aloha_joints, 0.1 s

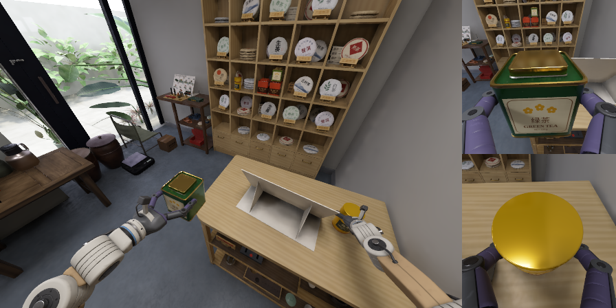R joints 14 29 -16 54 8 -27 139, 493 -566 941, 64 -43 -64, -56 -83 0, 76, tips 0 -49 146, 0 44 147. L joints -14 4 7 132 -40 -35 113, 422 174 1204, 87 -42 -26, -44 -90 0, 96, tips 0 57 147, 0 -55 147. Torso joints 753. Base. Head 0 38. Camera 100 -2 1635, 79 0 -62, 0 -100 0
[-0.253, 0.078, 0.121, 2.301, -0.700, -0.604, 1.979, 0.76, 0.000, 0.057, 0.147, 0.000, -0.055, 0.147, 0.243, 0.510, -0.279, 0.938, 0.138, -0.467, 2.423, 0.60, 0.000, -0.049, 0.146, 0.000, 0.044, 0.147, 0.753, 0.000, 0.000, 0.000, 0.001, 0.662]

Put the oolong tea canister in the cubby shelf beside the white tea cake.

[-0.255, 0.078, 0.121, 2.303, -0.699, -0.601, 1.978, 0.65, 0.000, 0.026, 0.145, 0.000, -0.010, 0.140, 0.192, 0.545, -0.243, 1.083, 0.118, -0.561, 2.424, 0.49, 0.000, -0.017, 0.141, 0.000, 0.001, 0.135, 0.753, 0.000, 0.000, 0.000, 0.001, 0.662]
